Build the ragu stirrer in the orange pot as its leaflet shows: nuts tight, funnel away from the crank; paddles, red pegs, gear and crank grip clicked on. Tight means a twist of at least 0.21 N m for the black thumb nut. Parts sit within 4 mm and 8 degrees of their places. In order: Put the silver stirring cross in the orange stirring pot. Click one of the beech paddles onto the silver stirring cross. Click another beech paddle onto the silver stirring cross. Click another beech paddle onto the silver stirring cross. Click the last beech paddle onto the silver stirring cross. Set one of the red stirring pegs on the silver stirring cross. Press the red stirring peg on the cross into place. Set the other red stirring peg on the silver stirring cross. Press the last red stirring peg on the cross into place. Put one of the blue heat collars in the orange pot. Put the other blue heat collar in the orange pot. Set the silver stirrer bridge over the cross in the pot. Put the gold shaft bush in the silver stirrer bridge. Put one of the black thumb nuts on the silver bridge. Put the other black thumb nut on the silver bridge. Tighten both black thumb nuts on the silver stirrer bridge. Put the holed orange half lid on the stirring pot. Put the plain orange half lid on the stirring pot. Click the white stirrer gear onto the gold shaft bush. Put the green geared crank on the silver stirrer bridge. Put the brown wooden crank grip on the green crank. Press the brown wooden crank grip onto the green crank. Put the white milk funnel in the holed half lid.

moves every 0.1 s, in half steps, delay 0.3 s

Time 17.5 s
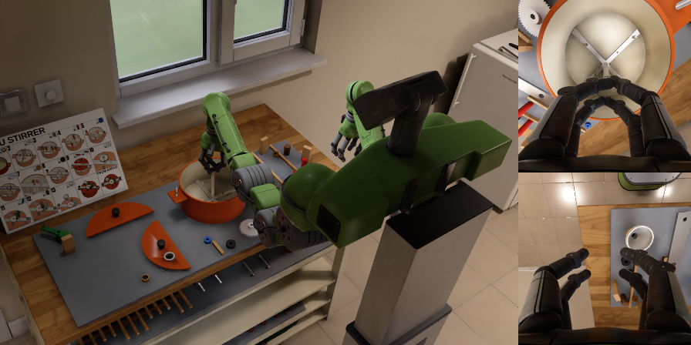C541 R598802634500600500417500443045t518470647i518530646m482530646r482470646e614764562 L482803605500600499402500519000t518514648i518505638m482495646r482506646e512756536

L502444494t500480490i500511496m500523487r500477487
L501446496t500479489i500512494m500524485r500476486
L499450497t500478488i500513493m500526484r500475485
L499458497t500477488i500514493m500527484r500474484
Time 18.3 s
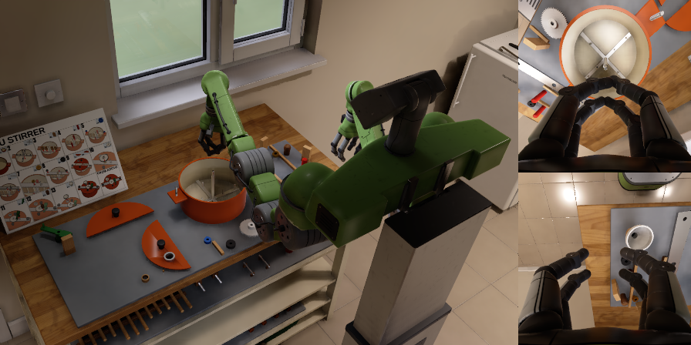C541 R598802634500600500417500444045t518470647i518530646m482530646r482470646e614764562 L482783605501600500402501519000t519513648i518504640m482496646r482505646e512743537

Lm500503498r500497498
Lt500496498
hold
hold
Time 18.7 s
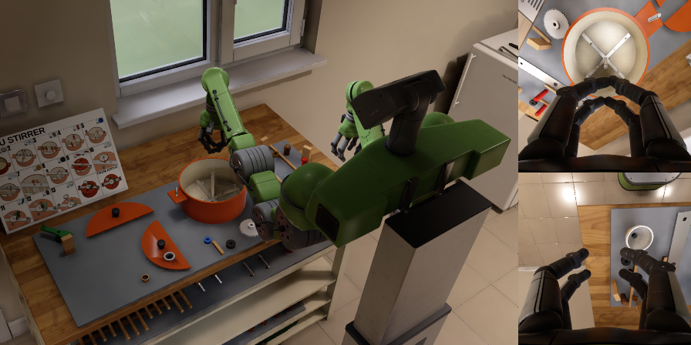C541 R598802633500600500417500444045t518470647i518530646m482530646r482470646e614764562 L482781605501600500402501519000t518511647i518500642m482494646r482507646e512741537

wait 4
Lt500497499
hold
hold
L514506490500494500500t500499499i500499501m500501499r500499499
L532516481500484500500t500505500i500492502m500493500r500507500e520522482
L561534464500470500500t500512500i500483502m500484501r500515501e536536464
L584548451500456500500t500513500i500482501m500482501r500517501e550550447
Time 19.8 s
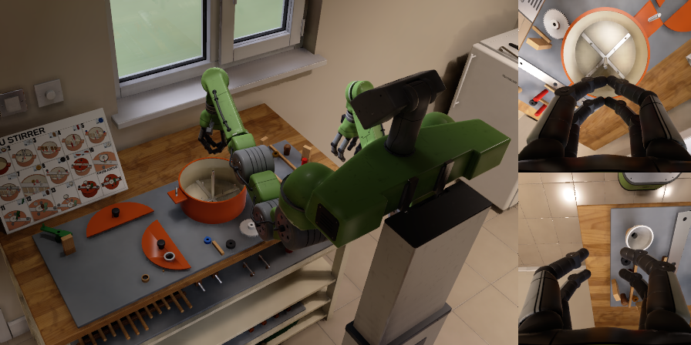C541 R598802634500600500417500444045t518470647i518530646m482530646r482470646e614764562 L482781605501600500402501519000t518509646i518496644m482494646r482507646e511741537

L603560441500448500500i500487501m500487501r500512501
L610564437498444499500m500494500
L611566435497442498500r500501500
L609566439497442498500
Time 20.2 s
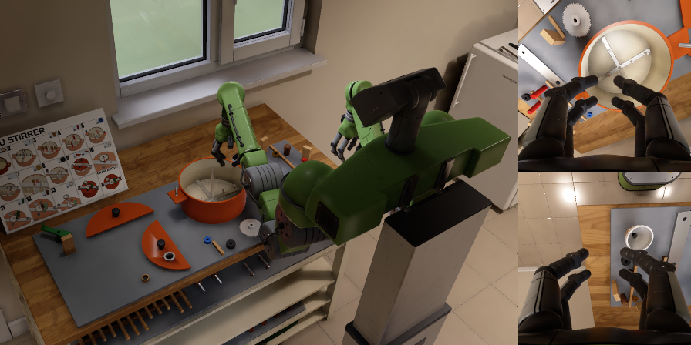C541 R598802633500600500417500444045t518470647i518530646m482530646r482470646e614764562 L497789597500600501400500493025t518521646i518481646m482479647r482521646e520749529

L604564443498446499500m500501500
L592560449498452499500
L564550463497466498500r500499500
L535538478497482498500
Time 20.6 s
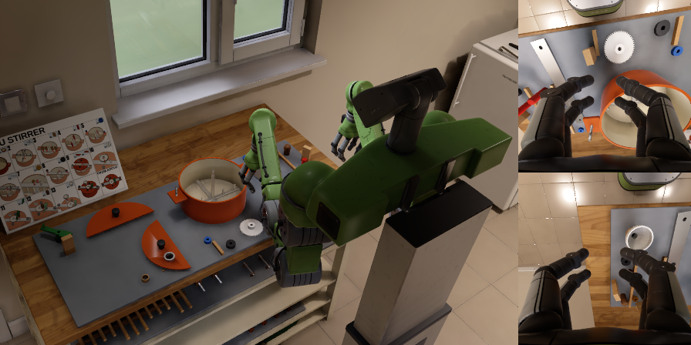C541 R598802633500600500417500444045t518470647i518530646m482530646r482470646e614764562 L521804584500600501412500452031t518523646i518477647m482476647r482524647e532767514

L514522490498492499500
hold
Le500462486
hold
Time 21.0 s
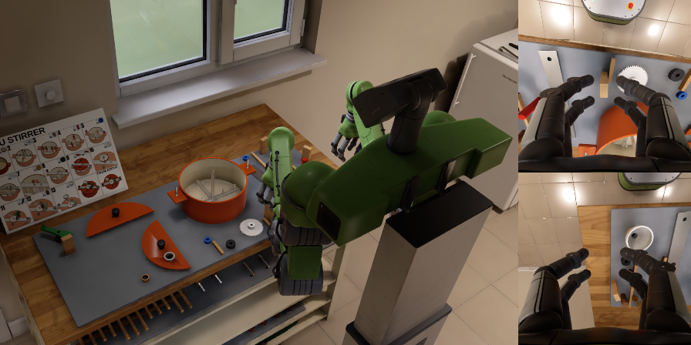C541 R598802633500600500417500444045t518470647i518530646m482530646r482470646e614764562 L533813578500600500424500435031t518523646i518477647m482477647r482523647e538778506

hold
hold
hold
L498500499
hold
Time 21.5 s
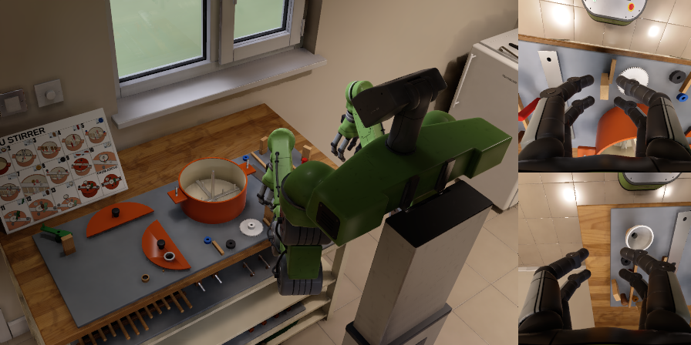C541 R598802633500600500417500444045t518470647i518530646m482530646r482470646e614764562 L533814578500600500425500434031t518523646i518477647m482477647r482523647e538779506

hold
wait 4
L501516496
L502532494e501518491
L502538494e502516487
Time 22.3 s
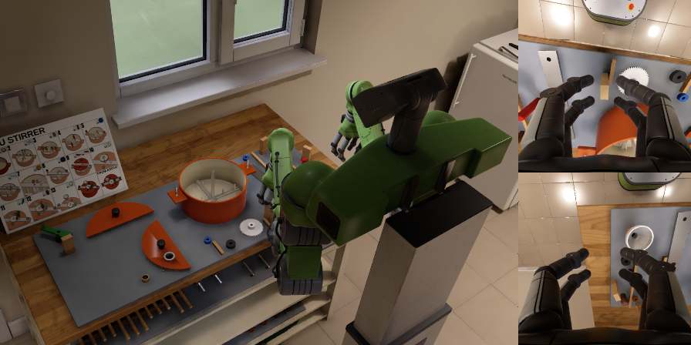C541 R598802633500600500417500444045t518470647i518530646m482530646r482470646e614764562 L533814578500600500425500434031t518523646i518477647m482477647r482523647e538779506

L501534496e502514489
L499520497
L499506497
hold
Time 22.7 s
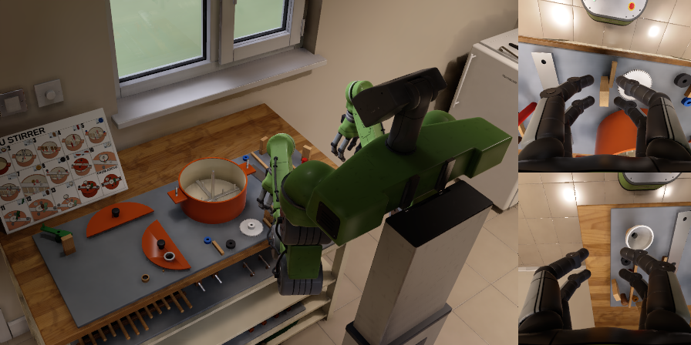C541 R598802634500600500417500444045t518470647i518530646m482530646r482470646e614764562 L533819577500600500425500434031t518523646i518477647m482477647r482523647e539782504

hold
Lm500511500r500489500
hold
Lm500511500r500489500
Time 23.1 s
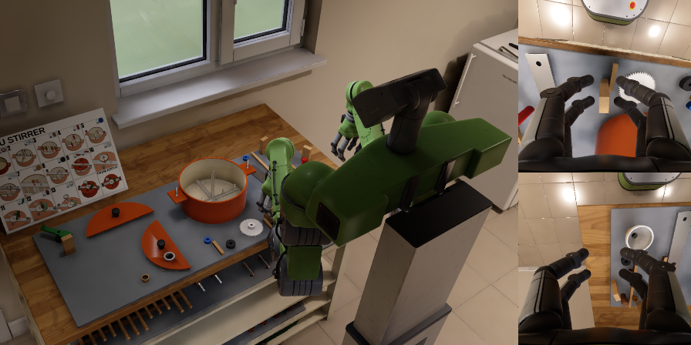C541 R598802633500600500417500444045t518470647i518530646m482530646r482470646e614764562 L533822577500600500425500434031t518523646i518477647m482477647r482523647e539783504

Lm500510499r500490499
Lm500513497r500487497
L499500497m500515496r500486496
hold
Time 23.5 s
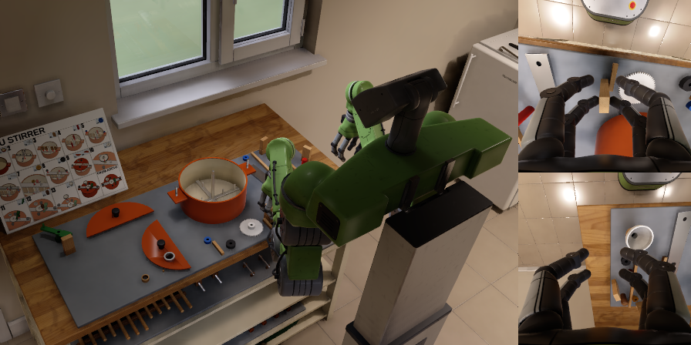C541 R598802633500600500417500444045t518470647i518530646m482530646r482470646e614764562 L533822577500600500425500434031t518523646i518477647m482485647r482514647e539783504

hold
Lr500486495
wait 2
L499484497500502500500
L496464499500504500500
L485440512500518500500
L472420524500536500500
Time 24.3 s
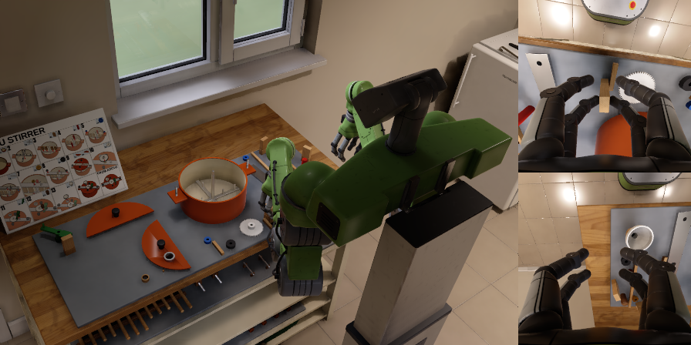C541 R598802633500600500417500444045t518470647i518530646m482530646r482470646e614764562 L533822577500600500425500434031t518523646i518477647m482486649r482514648e539783504

L453408541500560500500
L438406552500578500500
L432414558500586500500
L431430559502588501500
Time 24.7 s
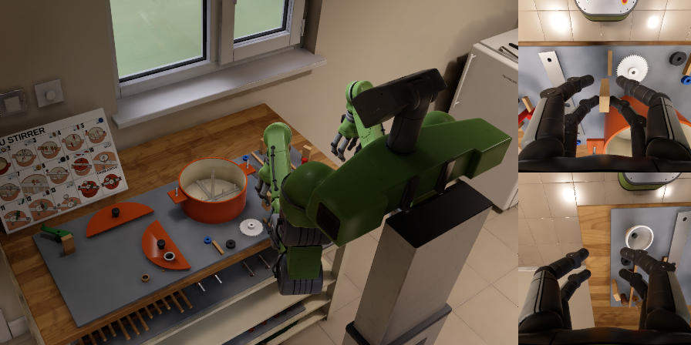C541 R598802633500600500417500444045t518470647i518530646m482530646r482470646e614764562 L528808581500600500413500451031t518523646i518477647m482487649r482514648e537773508

L430458561503590499500
L430484561503592499500
L430498561502592501500
L431504559503588502500
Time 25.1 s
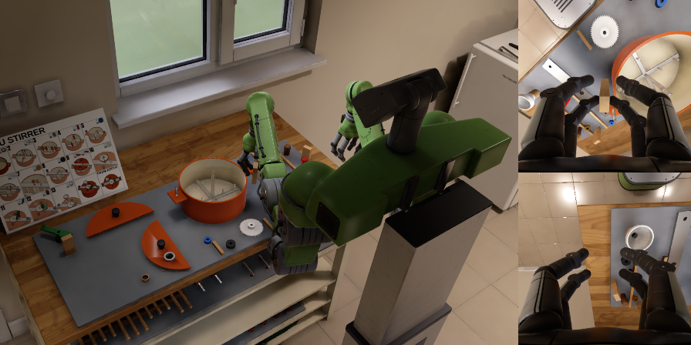C541 R598802634500600500417500444045t518470647i518530646m482530646r482470646e614764562 L514791595500600499401500513031t518523646i518477647m482487649r482514648e531753521

L447516546504570501500
L464536531504548501500
L481566514504526501500
L493588503
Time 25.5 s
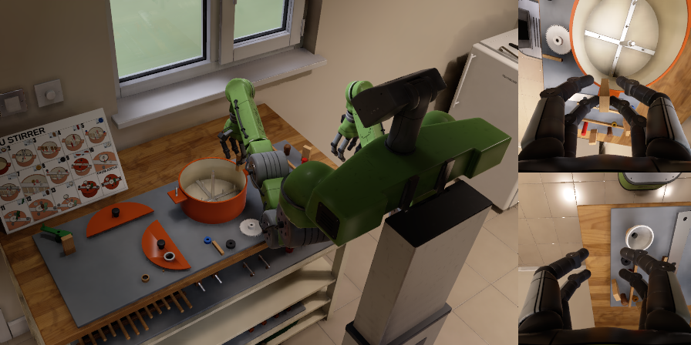C541 R598802634500600500417500444045t518470647i518530646m482530646r482470646e614764562 L499791608501600498430502571031t518523646i518477647m482487649r482514648e522742535

L499580497
L501554498
L502528497502500501500
hold
